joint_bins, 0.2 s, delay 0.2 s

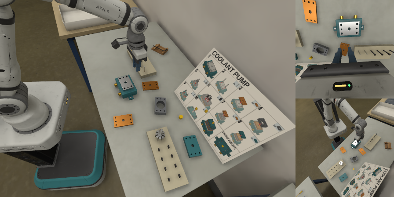R joints -20 21 101 0 58 -2, 544 173 170, 0 0 -100, -38 93 0, 20. Torso joints 485. Base. Camera 526 -362 693, 9 56 -83, 100 -8 5

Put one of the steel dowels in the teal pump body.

118 146 112 127 124 129 45 128 128 128 128
